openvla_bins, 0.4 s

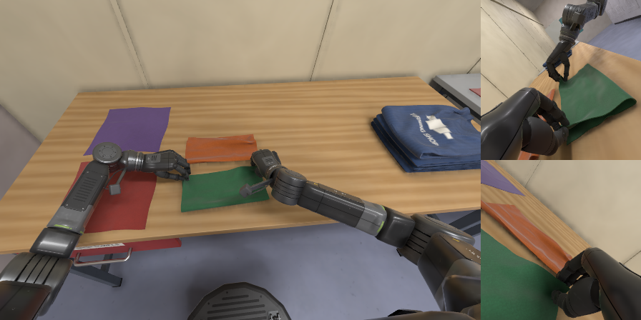R 55 31 705, -11 31 94, -26 -93 27, 2, tips 15 39 123, 21 56 125, 4 57 125, -12 57 122, -28 57 109. L -190 59 683, 44 50 75, -88 42 24, 0, tips 15 -44 122, 21 -56 126, 4 -56 125, -13 -53 122, -28 -55 110. Base. Head -6 49. Camera 1389, 0 -64 -77

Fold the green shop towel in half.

129 125 131 128 128 128 47 128 124 128 128 133 128 128 132 128 128 133 128 128 134 128 124 128 128 128 128 128 44 128 135 129 128 124 129 128 125 129 128 125 128 128 124 127 128 128 128 128 128
